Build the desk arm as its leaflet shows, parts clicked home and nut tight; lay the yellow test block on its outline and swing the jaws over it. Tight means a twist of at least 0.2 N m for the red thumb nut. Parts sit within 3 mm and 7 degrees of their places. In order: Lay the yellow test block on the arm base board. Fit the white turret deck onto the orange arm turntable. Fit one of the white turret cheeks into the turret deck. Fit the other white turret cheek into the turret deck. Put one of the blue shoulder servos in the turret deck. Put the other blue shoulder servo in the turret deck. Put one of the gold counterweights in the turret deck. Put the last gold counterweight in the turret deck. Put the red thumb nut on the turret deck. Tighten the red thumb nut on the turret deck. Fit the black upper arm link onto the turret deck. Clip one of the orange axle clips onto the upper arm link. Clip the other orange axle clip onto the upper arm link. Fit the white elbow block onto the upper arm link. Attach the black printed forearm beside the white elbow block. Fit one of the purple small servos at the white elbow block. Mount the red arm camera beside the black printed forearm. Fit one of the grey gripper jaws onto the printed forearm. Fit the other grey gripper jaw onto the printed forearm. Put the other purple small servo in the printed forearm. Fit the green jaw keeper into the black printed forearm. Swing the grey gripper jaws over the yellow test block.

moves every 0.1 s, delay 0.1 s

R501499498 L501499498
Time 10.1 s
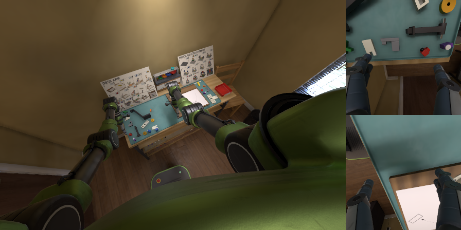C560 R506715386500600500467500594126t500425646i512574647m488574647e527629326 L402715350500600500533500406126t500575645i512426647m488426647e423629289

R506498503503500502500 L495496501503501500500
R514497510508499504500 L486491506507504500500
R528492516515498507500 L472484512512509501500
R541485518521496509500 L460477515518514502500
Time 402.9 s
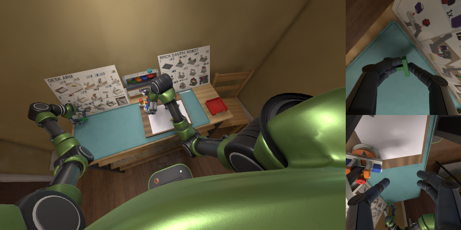C560 R466649348470592477530486406058t500462645i512537647m488537646e529649291 L346679346505600507547491588014t500516644i512490644m488480647e399632269

L593486496519520485500
L594486496520522483500
L594486496521523482500
L593486497522523481500
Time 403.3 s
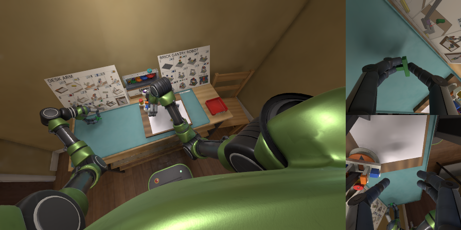C560 R466652347471593477529486405058t500462645i512537647m488537646e529650289 L377674346524594524562465571014t500516644i512490644m488480647e414645259

L593486497522523480500
L593487497522522480500
L594487497522521479500
L594487498522520479500
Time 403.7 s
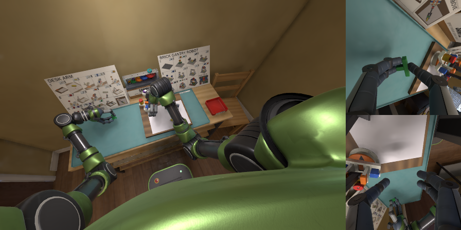C560 R466652347471593477529486405058t500462645i512537647m488537646e529650289 L406670346549580536566440544014t500516644i512490644m488480647e424650252

R501499499 L593487498521519479500
L593487498520518480500
L592488498518516481500
L589488498516513483500
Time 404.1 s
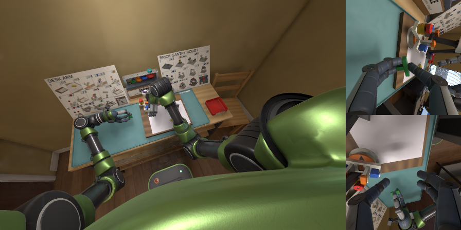C560 R466652347471593477529486405058t500462645i512537647m488537646e529650289 L435666345571559539558420516014t500516644i512490644m488480647e432653248

L576490498512510486500t500490497m500519494
L559491498509507489500
L537494498
hold
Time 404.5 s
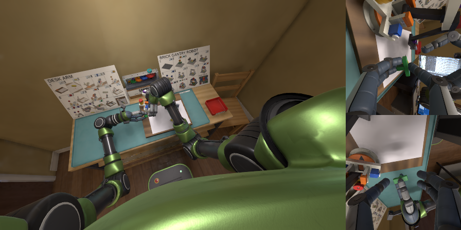C560 R466652347471593477529486405058t500462645i512537647m488537646e529650289 L457662345582543537547412499015t500517645i512490643m488481647e437654245

Li500502500m500516494
Lt500491497i500501500m500514495
hold
Lt500492497i500500499m500513495
